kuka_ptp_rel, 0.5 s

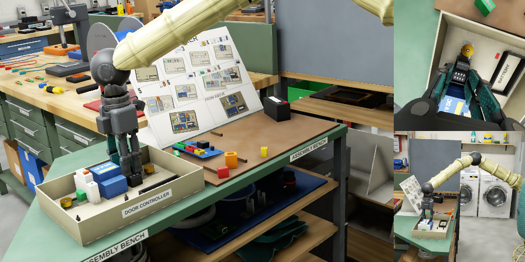R joints 121 3 43 73 -42 -63 -43, 864 72 51, 1 0 -100, -100 4 -1, 34. Torso joints 541. Camera -14 570 487, 72 -59 -35, -66 -75 -10

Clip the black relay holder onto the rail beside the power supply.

PTP_REL {A1 -0.18, A2 -0.06, A3 0.00, A4 -0.27, A5 0.02, A6 -0.09, A7 -0.12}
GRIP(44.6)
